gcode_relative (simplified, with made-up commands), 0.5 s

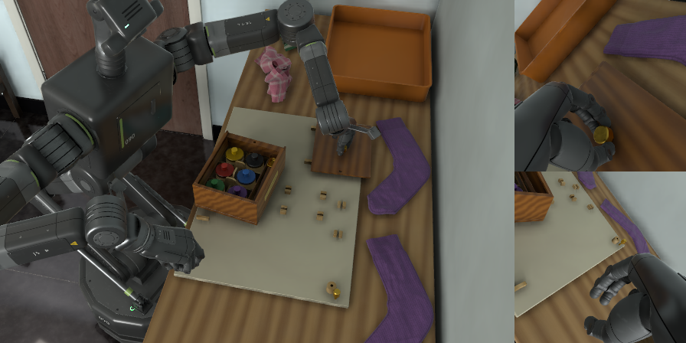R 432 -258 162, 1 0 -100, 70 71 0, 22, tips 15 29 125, 24 65 125, 6 65 125, -10 40 66, -21 39 59. L 535 327 45, 0 0 -100, 12 -99 0, 16, tips 15 -32 124, 24 -64 125, 6 -64 125, -10 -41 64, -21 -39 58. Camera 867 -646 1074, -35 56 -75, 85 53 0

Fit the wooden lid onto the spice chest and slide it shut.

T1 G91 G1 X0.0 Y0.0 Z0.0 A0.0 B0.0 C0.0 S21.7
T2 G91 G1 X-1.4 Y0.7 Z28.2 A-0.4 B-0.2 C-1.5 S1.3
T2 M100 (thumb) -0.6 -0.5 0.4
T2 M100 (index) -0.1 2.6 -0.2
T2 M100 (middle) 0.1 1.1 -0.5
T2 M100 (ring) 0.1 0.0 -4.2
T2 M100 (little) -0.4 -0.8 -3.1
